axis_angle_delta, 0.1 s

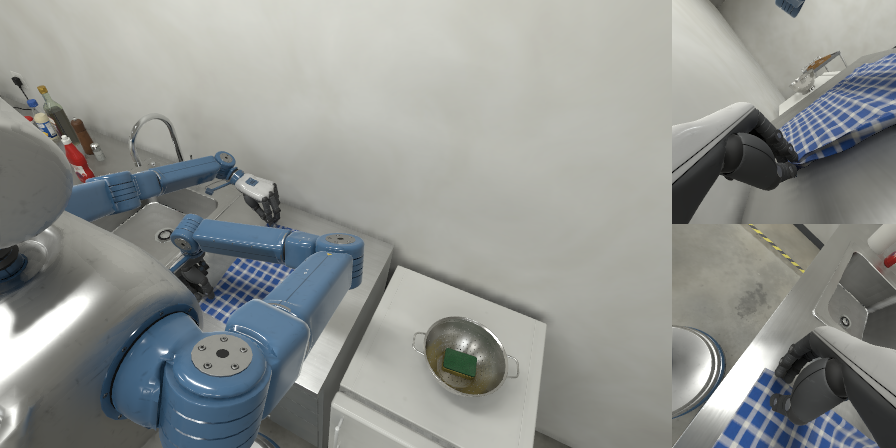R 423 215 109, 0 -41 -91, 0 91 -41, 30, tips 21 41 176, 33 92 178, 8 92 178, -14 58 89, -31 57 80. L 807 211 104, -1 -43 -90, 0 90 -43, 0, tips 22 -51 178, 36 -69 178, 12 -71 179, -14 -61 79, -31 -59 72. Camera -10 -437 1149, 63 29 -72, 45 -89 3

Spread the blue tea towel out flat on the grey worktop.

right position: 0.0 0.0 0.1; gripper: 2.9; thumb: 0.0 0.0 0.0; index: 0.0 -0.1 0.0; middle: 0.0 0.0 0.0; ring: 0.0 0.0 0.3; little: 0.0 0.0 0.2
left position: 0.0 0.0 0.0; thumb: 0.3 -3.9 -1.6; index: -0.7 1.5 -0.7; middle: -0.5 1.6 -0.9; ring: 0.0 0.0 0.0; little: 0.1 0.0 0.0
